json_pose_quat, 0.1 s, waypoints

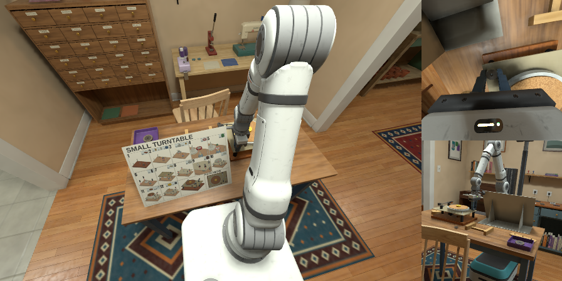R 437 -80 903, 0 0 -100, 100 -6 0, 25. Base. Head -11 51. Camera -2 136 1546, 61 -11 -78, -18 -98 0
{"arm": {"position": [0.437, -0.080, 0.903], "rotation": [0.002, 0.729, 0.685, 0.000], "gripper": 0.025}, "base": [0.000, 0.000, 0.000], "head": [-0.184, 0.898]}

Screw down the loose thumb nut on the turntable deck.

{"arm": {"position": [0.437, -0.080, 0.902], "rotation": [0.002, 0.820, 0.573, 0.000], "gripper": 0.015}, "base": [0.000, 0.000, 0.001], "head": [-0.181, 0.899]}
